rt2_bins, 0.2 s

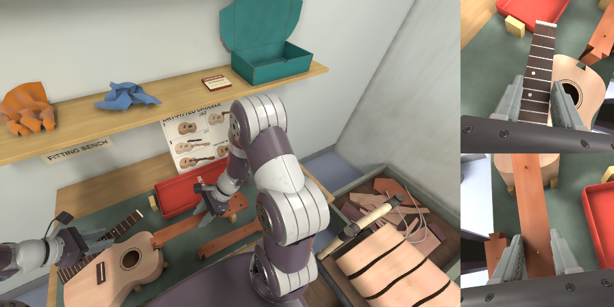R 325 -79 144, 0 63 -77, 100 1 0, 38. L 385 213 174, 24 -60 -76, -92 -38 0, 40. Base. Camera 13 -36 800, 60 -31 -74, -46 -89 0

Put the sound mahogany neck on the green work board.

0 127 131 127 126 131 128 177 128 128 128 128 128 128 253 128 128 128
